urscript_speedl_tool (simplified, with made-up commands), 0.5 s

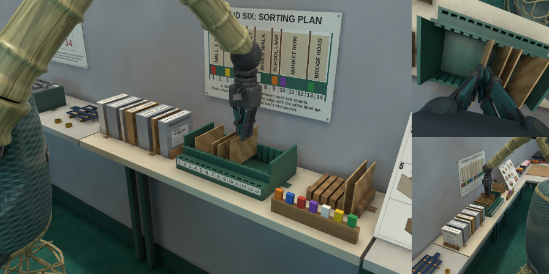R 104 455 1064, 0 100 0, -77 0 63, 3. Base. Camera 585, -1 40 92, 100 3 0

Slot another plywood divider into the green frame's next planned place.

speedl(in_tool([0.000, -0.001, 0.046, 0.00, 0.00, 0.00]), a=5)
rq_move(255)
set_base([0.000, 0.000, 0.000])
